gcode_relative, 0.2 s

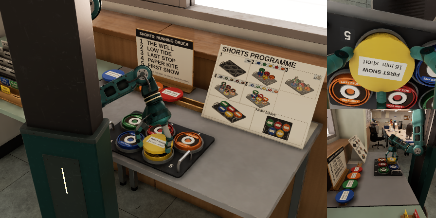R 130 -202 66, 0 -1 -100, 62 79 -1, 99, tips 0 -58 153, 51 29 153, -49 28 153. Base. Camera -1024 -560 954, 81 24 -53, 26 -96 -2

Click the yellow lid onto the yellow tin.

G91 G1 X0.1 Y-0.1 Z-12.0 A0.4 B-0.2 C0.0 S83.8
M100 (index) 0.0 -0.5 -1.0
M100 (middle) 0.1 0.0 -1.0
